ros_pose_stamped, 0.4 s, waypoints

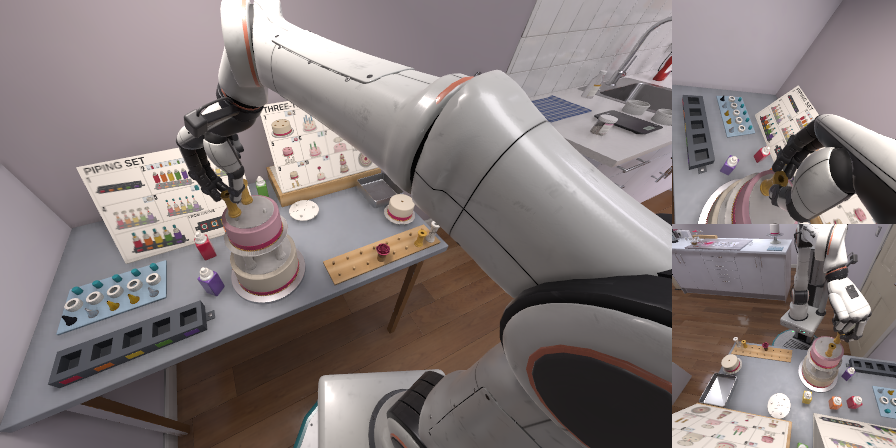R 441 357 1132, 0 0 -100, 48 88 0, 18, tips 22 47 176, 34 85 178, 9 87 178, -15 61 79, -31 60 72. Base. Camera 21 154 1459, 70 -3 -72, -5 -100 0
pose: {position: {x: 0.4411, y: 0.3572, z: 1.1316}, orientation: {x: -0.245, y: -0.969, z: 0.000, w: 0.000}}
gripper: {position: 0.0176}
thumb: {thumb_x: 0.0217, thumb_y: 0.0471, thumb_z: 0.1760}
index: {index_x: 0.0337, index_y: 0.0852, index_z: 0.1782}
middle: {middle_x: 0.0091, middle_y: 0.0867, middle_z: 0.1775}
ring: {ring_x: -0.0146, ring_y: 0.0612, ring_z: 0.0792}
little: {little_x: -0.0313, little_y: 0.0597, little_z: 0.0722}
base: {forward: 0.0000, left: 0.0000, turn_left: 0.000}

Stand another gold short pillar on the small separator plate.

pose: {position: {x: 0.4417, y: 0.3559, z: 1.1310}, orientation: {x: -0.245, y: -0.969, z: 0.000, w: 0.000}}
gripper: {position: 0.0028}
thumb: {thumb_x: 0.0232, thumb_y: 0.0585, thumb_z: 0.1731}
index: {index_x: 0.0324, index_y: 0.0789, index_z: 0.1763}
middle: {middle_x: 0.0090, middle_y: 0.0818, middle_z: 0.1756}
ring: {ring_x: -0.0150, ring_y: 0.0617, ring_z: 0.0788}
little: {little_x: -0.0306, little_y: 0.0596, little_z: 0.0723}
base: {forward: -0.0001, left: 0.0000, turn_left: 0.000}
